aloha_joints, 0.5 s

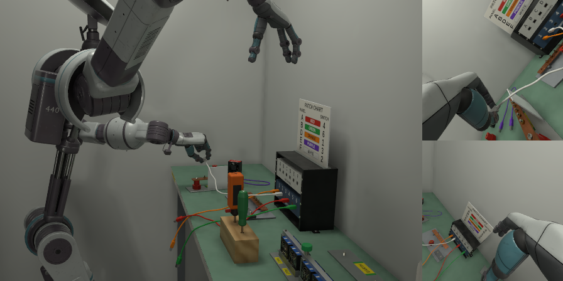R joints 19 122 22 123 108 -66 43, 500 -334 1457, 0 0 -100, 100 0 0, 119, tips 21 -14 152, 30 130 154, 6 130 155. L joints 30 59 -42 135 -9 -63 47, 599 240 1016, 57 23 -79, -81 34 -48, 0, tips 21 -43 153, 24 -71 155, 9 -55 79. Torso joints 544. Base. Camera -346 -1419 1470, 50 85 -19, 86 -50 2
[0.529, 1.035, -0.738, 2.361, -0.159, -1.100, 0.827, 0.00, 0.021, -0.043, 0.153, 0.024, -0.071, 0.155, 0.009, -0.055, 0.079, 0.338, 2.130, 0.383, 2.145, 1.884, -1.150, 0.757, 1.00, 0.021, -0.014, 0.152, 0.030, 0.130, 0.154, 0.006, 0.130, 0.155, 0.544, 0.000, 0.000, 0.000]

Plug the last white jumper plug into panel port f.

[0.755, 1.033, -0.786, 2.419, 0.188, -1.080, 0.594, 0.00, 0.023, -0.056, 0.149, 0.027, -0.057, 0.150, 0.008, -0.055, 0.079, 0.336, 2.130, 0.383, 2.144, 1.884, -1.148, 0.757, 1.00, 0.021, -0.014, 0.152, 0.030, 0.130, 0.154, 0.006, 0.130, 0.155, 0.544, 0.000, 0.000, 0.000]
